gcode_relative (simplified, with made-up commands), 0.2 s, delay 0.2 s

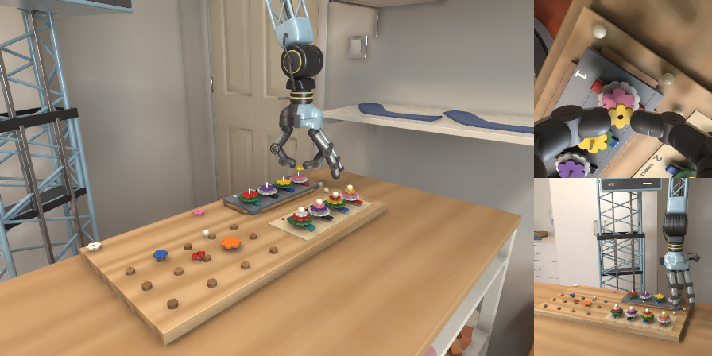R 700 166 82, 0 0 -100, 100 4 1, 17, tips 0 -23 157, 30 106 171, 0 17 160, -30 100 173. Camera 895 -757 373, -28 90 -32, 95 30 -1

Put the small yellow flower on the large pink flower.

G91 G1 X-0.7 Y-0.4 Z-1.1 A-0.1 B-1.1 C0.0 S1.9
